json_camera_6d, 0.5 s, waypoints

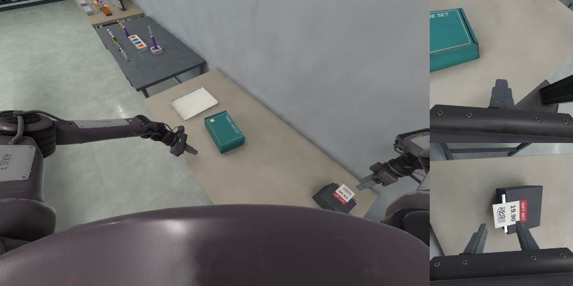R 661 187 645, -29 65 70, -78 27 -57, 50. L -103 47 734, 71 46 54, -6 80 -60, 0. Base. Camera 790, 0 -52 -85
{"right": {"position": [0.661, 0.187, 0.645], "rotation": [0.562, 0.706, -0.431, -0.776, 0.270, -0.570], "gripper": 0.050}, "left": {"position": [-0.103, 0.047, 0.734], "rotation": [0.706, -0.391, -0.590, -0.061, 0.796, -0.602], "gripper": 0.000}, "base": [0.000, 0.000, 0.000]}

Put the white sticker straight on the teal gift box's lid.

{"right": {"position": [0.638, 0.228, 0.684], "rotation": [0.555, 0.710, -0.433, -0.781, 0.266, -0.565], "gripper": 0.050}, "left": {"position": [-0.104, 0.047, 0.734], "rotation": [0.706, -0.391, -0.590, -0.061, 0.796, -0.602], "gripper": 0.000}, "base": [0.000, 0.000, 0.000]}
